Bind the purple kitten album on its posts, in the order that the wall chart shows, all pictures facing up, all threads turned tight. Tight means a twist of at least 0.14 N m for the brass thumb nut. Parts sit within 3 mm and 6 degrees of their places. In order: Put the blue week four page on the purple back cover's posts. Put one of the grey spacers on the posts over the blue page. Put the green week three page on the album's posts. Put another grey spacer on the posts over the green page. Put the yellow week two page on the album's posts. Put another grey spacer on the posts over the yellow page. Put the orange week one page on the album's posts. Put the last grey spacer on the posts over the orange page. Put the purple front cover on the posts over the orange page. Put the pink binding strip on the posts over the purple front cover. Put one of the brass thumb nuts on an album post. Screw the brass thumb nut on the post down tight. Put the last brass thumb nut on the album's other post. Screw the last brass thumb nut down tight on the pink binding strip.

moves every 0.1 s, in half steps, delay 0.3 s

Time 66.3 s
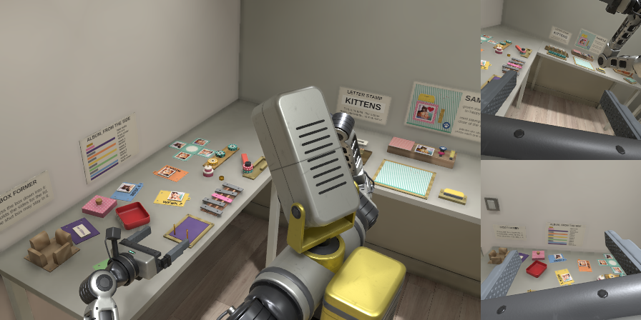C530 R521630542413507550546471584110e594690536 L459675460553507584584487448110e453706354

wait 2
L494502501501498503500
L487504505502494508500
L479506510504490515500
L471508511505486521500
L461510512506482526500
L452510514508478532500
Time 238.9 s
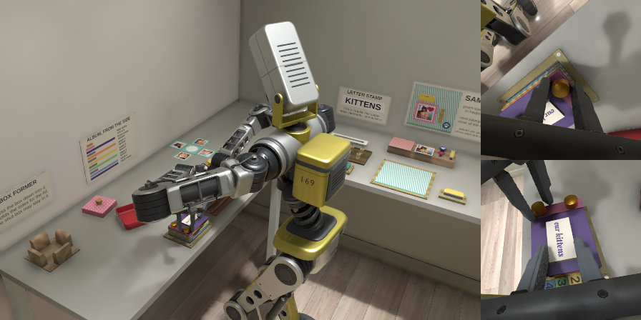C530 R464737560459557429414500550034e525685657 L460737541500600501402500479029e448661472

L500500500500390500500
L500500500500390500500
L502500501500390500500e500500500
L500500500500390500500
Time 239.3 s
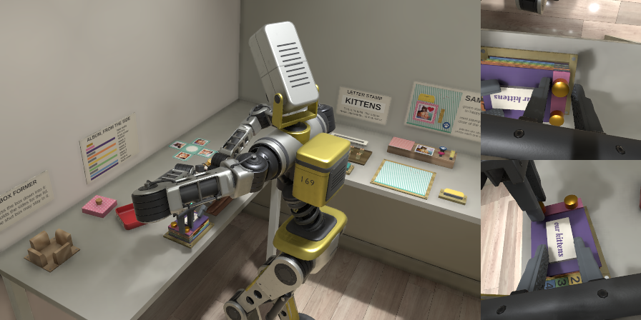C530 R464737560459557429414500550034e525685657 L460737541500600499447499415029e448661473

L500500500500390500500
L500500500500390500500
L500500500500390500500e502502501
L500500500500390500500
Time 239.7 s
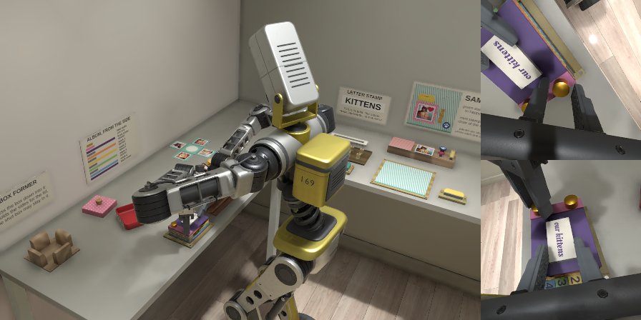C530 R464737561459557429414500550034e525685657 L460737541500600500527500404029e448662473

L500500500500390500500
L500500500500390500500
L500500500499390502500e497500501
L500500500500390500500
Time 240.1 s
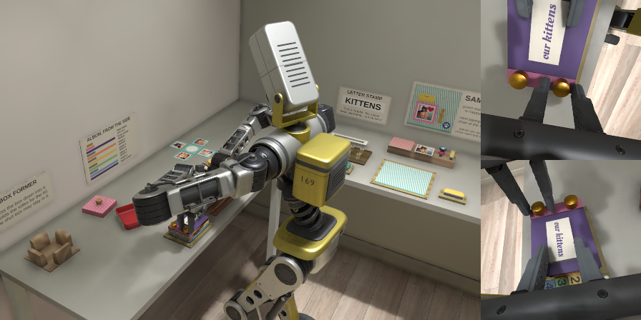C530 R464737561459557429414500550034e525685657 L460737541501600500589499455029e449663472

L500500500500390500500
L500500500500390500500
L500500500500390500500e499498502
L500500500500390500500
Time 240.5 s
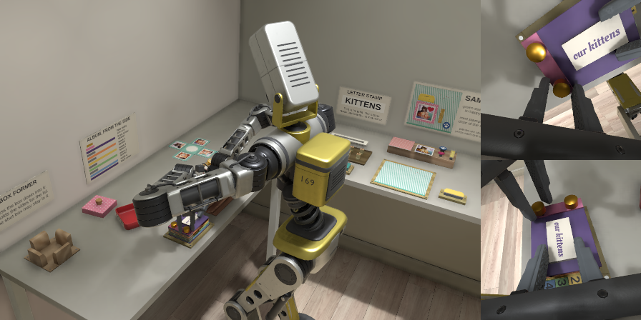C530 R464737561459557429414500550034e525685657 L460737541501600500589499545029e449664471

L502500501500390500500
L500502500500390500500
L500500500500390500500
L500500500500390500500
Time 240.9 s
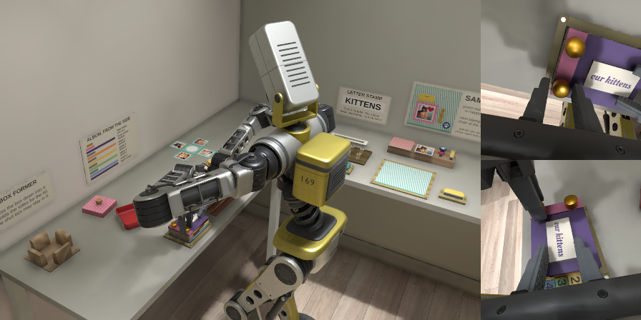C530 R464737561459557429414500550034e525685657 L460737541500600500537499593029e449664471

L500500500500390500500e498498503
L500500500500394500500
L500500500500414500500
L500500500500442500488
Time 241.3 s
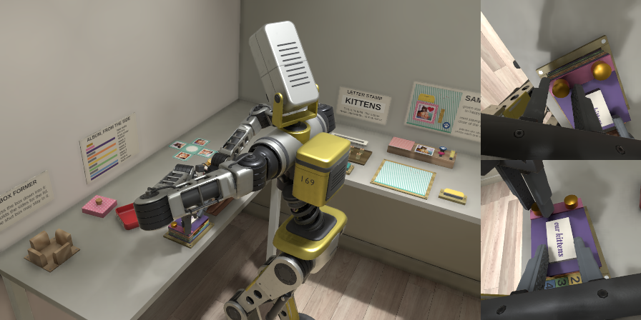C530 R464737561459557429414500550034e525685657 L460737541500600501447499585029e449665471

L500500500500484500500
L500500500500526500500
L500500500500566500500
L500500500500596500500
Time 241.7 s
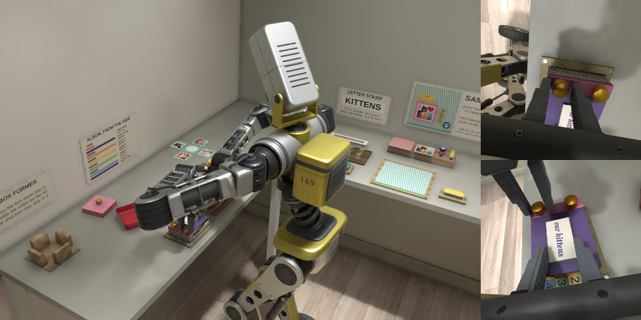C530 R464737561459557429414500550034e525685657 L460737541499600501417499555020e449665471

L500500500500608500500e498492503
L500500500500610500500
L500500500500610500500
L500500500500610500500
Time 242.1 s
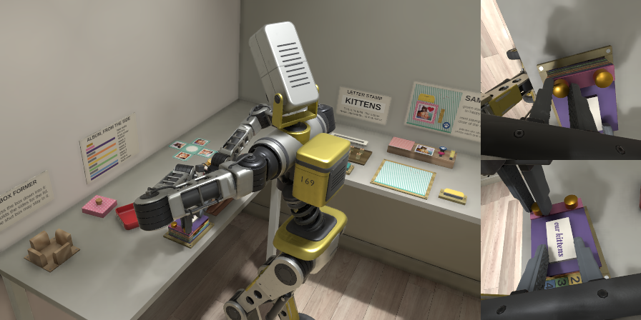C530 R464737561459557429414500550034e525685657 L460737541500600501456499590020e449665471

L500500500500610500500
L500500500500610500500e496494502
L500500500500610500500
L500500500500610500500
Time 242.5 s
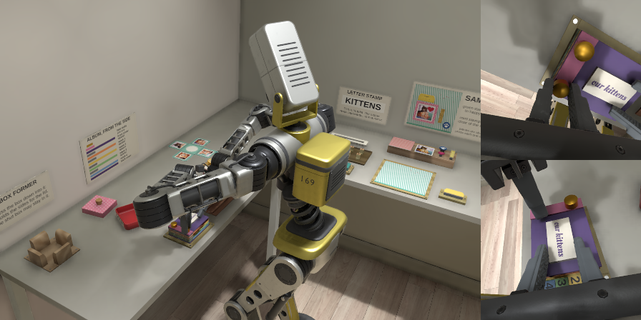C530 R464737561459557429414500550034e525685657 L460737541500600500537500593020e449664471

L500500500500612500500
L500500500500612500500e497496501
L500500500500610500500
L498500499500610500500
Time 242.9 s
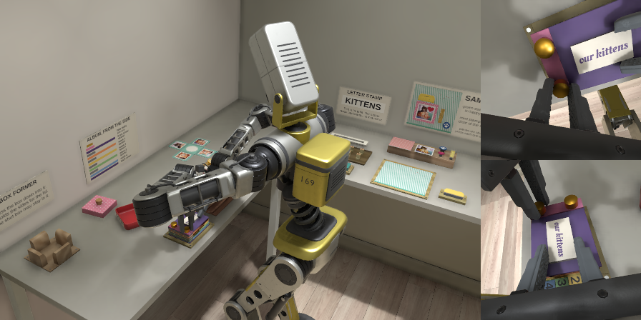C530 R464737561459557429414500550034e525685657 L460737541500600500593500536020e449664472

L498500499498610499500e496494502
L498500499498610499500
L498500499500610500500
L498500499500610500500
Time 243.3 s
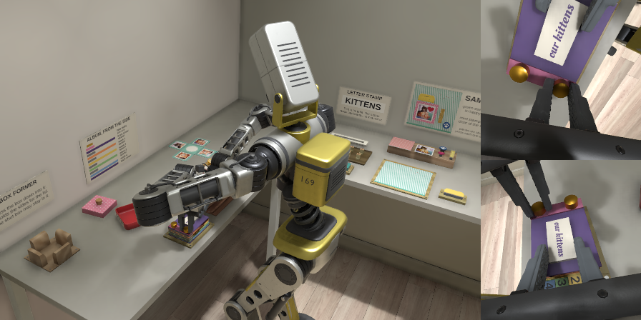C530 R464737561459557429414500551034e525685657 L460737541500600500589500454020e449663472

Re499500502 L498500499500610500500e498492503
L498500499500610500500
L498500499500610500500
L500500500500610500500
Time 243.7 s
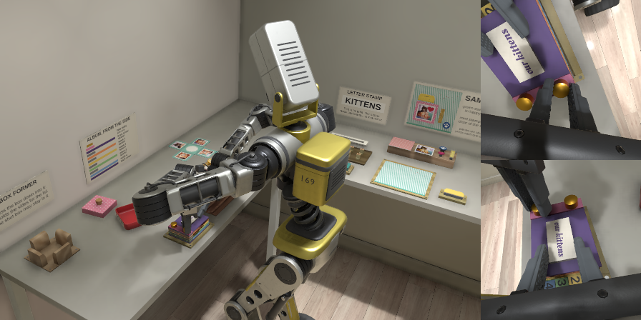C530 R464737560459557429414501551034e525685657 L460737541500600500526500404020e448663472

L500500500500610500500
L500500500500610500500e499492504
L499502502500610500500
L499502502500608500500
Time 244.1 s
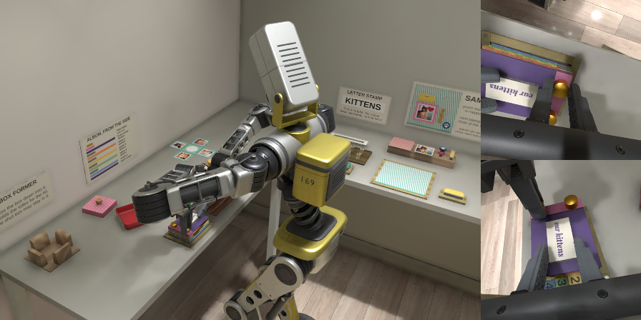C530 R464737560459557429414501551034e525685657 L460737541500600500447500415020e448662473

L500502500500588500500
R500500500 L500500500500560500500
L500500500500532500500
hold
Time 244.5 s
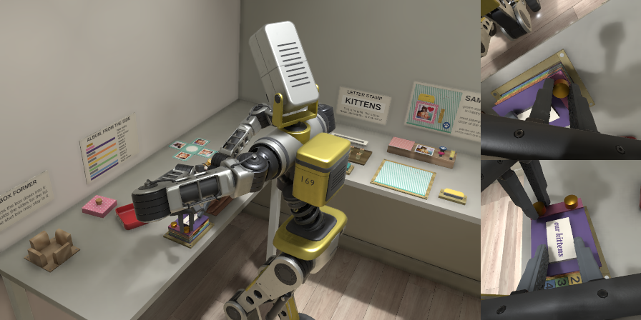C530 R464737561459557429414501551034e525685657 L460737541500600500402500480020e448661473

hold
L500500500500484500510
L500500500500462500509
L500502500500430500500e499498502
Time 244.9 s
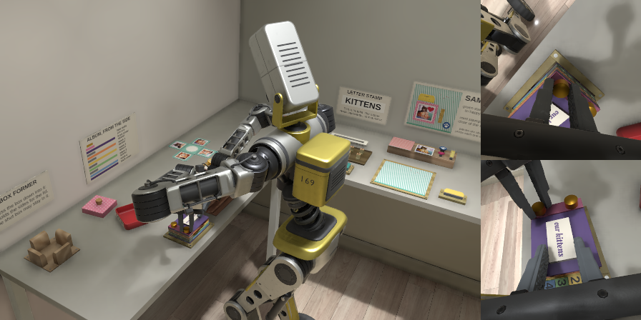C530 R464737561459557429414500551034e525685657 L460737541499600500400499500020e448661473

L500500500500404500500
L499500502500392500500
L500500500500390500500
L500498500500390500500e501500498
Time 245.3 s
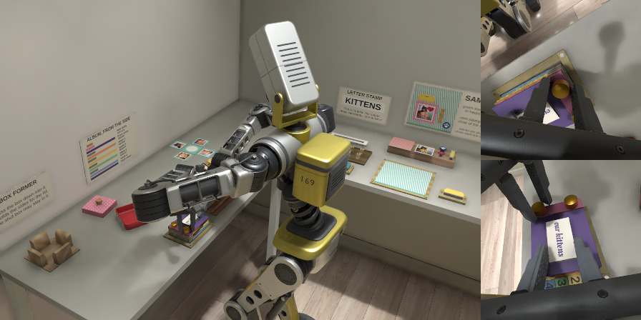C530 R464737560459557429414500551034e525685657 L460738541499600500407499462029e448661473

L500498500500390500500
L500498500500390500500
L500500500500390500500
L500500500500390500500e501500498
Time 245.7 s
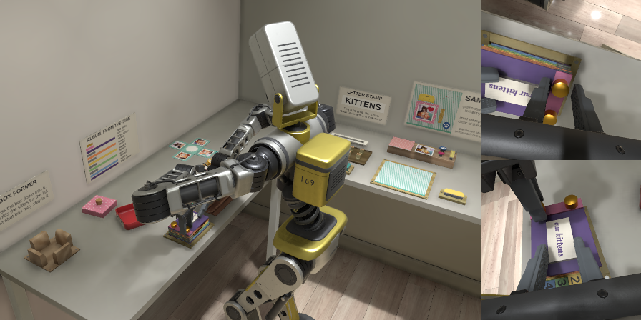C530 R464737560459557429414500551034e525685657 L460737541500600499465499406029e448662473

L500500500500390500500
L500500500500390500500
L500500500500390500500
L500500500500390500500e499502497
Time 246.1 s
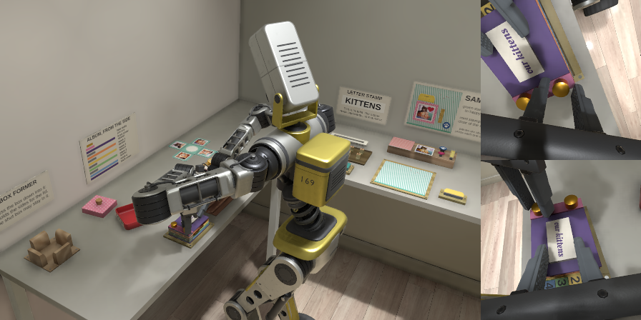C530 R464737560459557429414500550034e525685657 L460737541500600499546499411029e448662473

L500500500500390500500
L500500500499390502500
L500500500499390502500e498502499
L500500500500390500500
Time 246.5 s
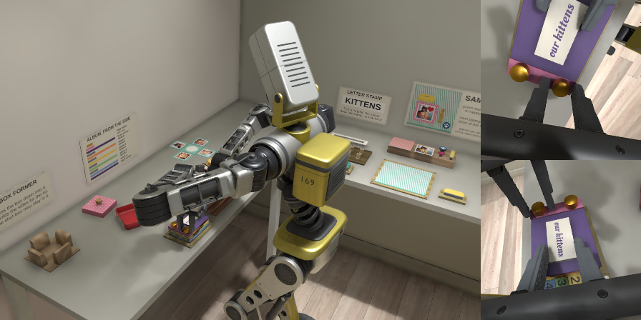C530 R464737560459557429414500550034e525685657 L460737541501600500596499474029e449663472

L500500500500390500500
L500500500500390500500e498498499
L500500500500390500500
L500500500500390500500
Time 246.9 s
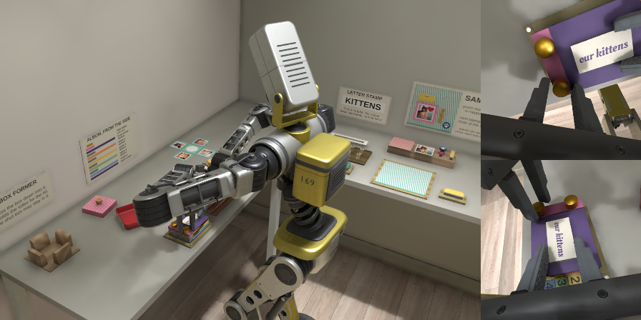C530 R464737561459557429414500550034e525685657 L460737541501600500584499554029e449664472

L500500500500390500500
L500500500500390500500
L500500500500390500500e499498502
L500500500500390500500
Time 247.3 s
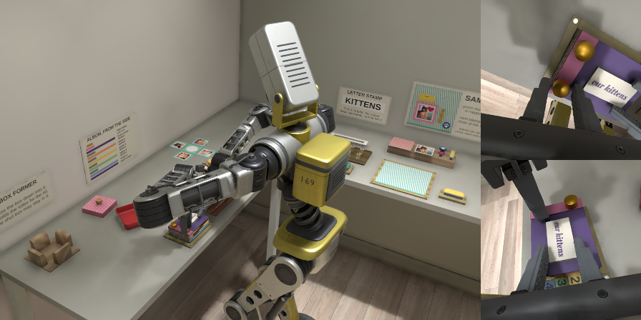C530 R464737561459557429414500550034e525685657 L460737541501600500517500598029e449664471

L499500502500394500500
L500500500500414500500
L500500500500440500488
L500500500500484500500
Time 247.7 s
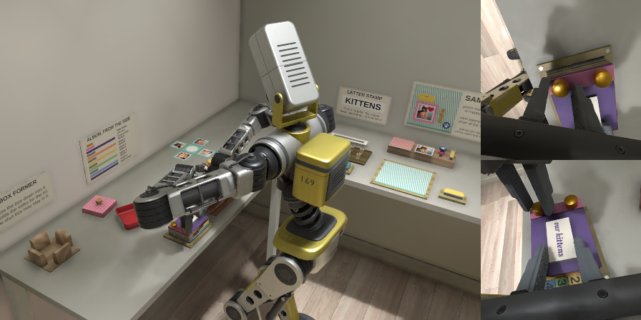C530 R464737561459557429414500550034e525685657 L460737541500600501432499573029e449665471

L500500500500526500500
L500500500500566500500
L500500500500596500500e498494503
L500500500500608500500
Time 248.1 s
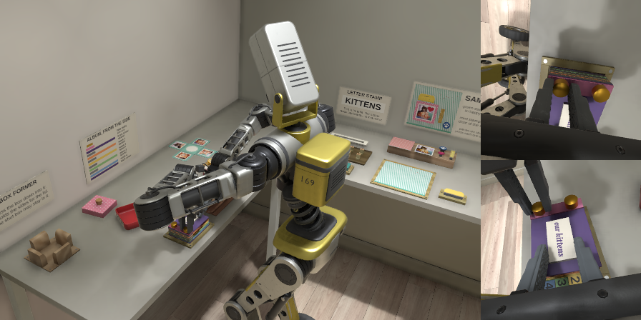C530 R464737561459557429414500550034e525685657 L460737541500600501419499558021e449665471

L500500500500610500500
L500500500500610500500
L500500500500610500500
L500500500500610500500e496494502
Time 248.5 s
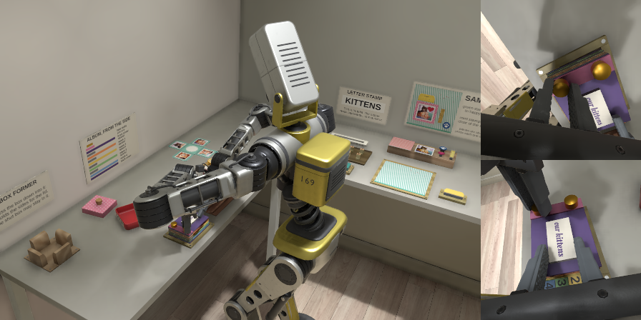C530 R464737561459557429414500551034e525685657 L460737541500600501476500597021e449664471

L500500500500610500500
L500500500500610500500
L500502500500612500500
L500502500500612500500e497494501
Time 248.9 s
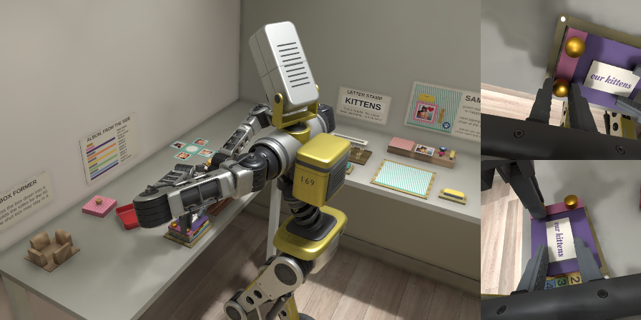C530 R464737561459557429414500551034e525685657 L460737541500600500555500583021e449664472

Re503506499 L500502500501610498500
L500502500501610498500
L500502500500610500500e497496501
L498502499500610500500
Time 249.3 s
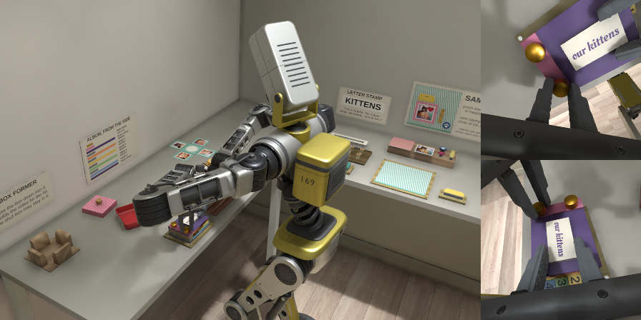C530 R464737560459557429414500551034e525685657 L460737541500600500599500515021e449664472

L498502499500610500500
L498502499500610500500
Re499500502 L498502499500610500500e498492503
L498502499500610500500
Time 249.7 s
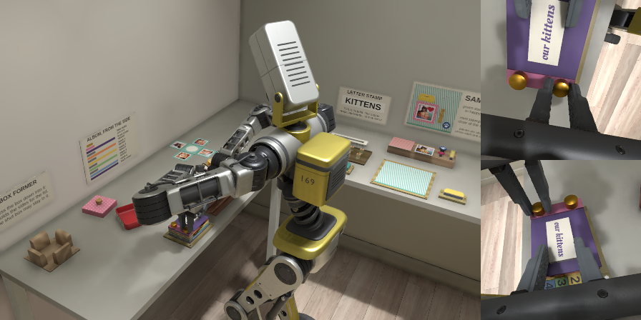C530 R464737561459557429414500551034e526685657 L460737541500600500577500437021e448663472

L498502499500610500500
L498502499500610500500
L498502499500610500500
L498502499500610500500e499492504
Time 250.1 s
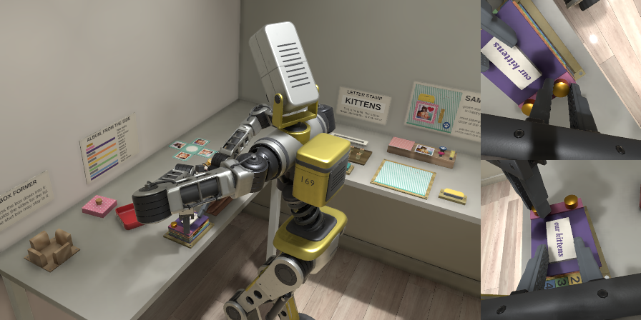C530 R464737561459557429414501551034e525685657 L460737541500600500506500400021e448662473

L498502499500610500500
L500502500500610500500
L500502500500606500500
L500502500500588500500
